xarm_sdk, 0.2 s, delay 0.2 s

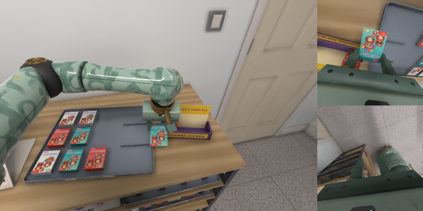R 461 -340 97, 1 0 -100, -89 -45 0, 39. L 479 162 98, 12 13 -98, -41 91 7, 58. Base. Head 22 41. Camera 154 32 507, 70 28 -66, 37 -93 0
right.set_servo_cartesian([461.4, -339.7, 97.2, -179.8, -0.2, -63.4])
right.set_gripper_position(299)
left.set_servo_cartesian([479.4, 162.2, 98.3, 176.2, 9.5, -156.7])
left.set_gripper_position(447)
base.move(0.0, 0.0, 0.0)
head.move(22.0, 41.0)

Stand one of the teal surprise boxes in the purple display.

right.set_servo_cartesian([461.3, -339.9, 97.2, -179.7, -0.2, -63.4])
left.set_servo_cartesian([503.9, 41.7, 113.8, 176.1, 33.3, -160.8])
left.set_gripper_position(418)
base.move(0.0, 0.1, 0.0)
